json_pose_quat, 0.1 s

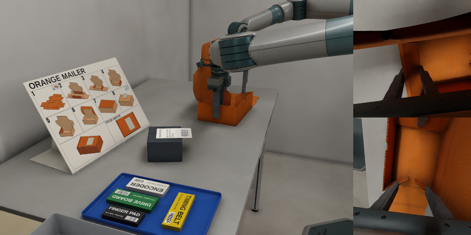R 662 -110 866, 1 1 -100, 100 8 1, 77. L 645 101 820, 0 -6 -100, 8 -100 6, 39. Base. Camera 152 1242 1292, 48 -79 -37, -86 -52 -1
{"right": {"position": [0.662, -0.110, 0.866], "rotation": [0.000, -0.678, -0.735, -0.005], "gripper": 0.077}, "left": {"position": [0.645, 0.101, 0.820], "rotation": [0.031, 0.999, 0.038, 0.001], "gripper": 0.039}, "base": [0.000, 0.000, 0.000]}

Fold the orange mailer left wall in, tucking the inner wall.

{"right": {"position": [0.661, -0.112, 0.853], "rotation": [0.001, -0.678, -0.735, -0.001]}, "left": {"position": [0.645, 0.110, 0.810], "rotation": [0.000, 0.999, 0.038, 0.000], "gripper": 0.032}}
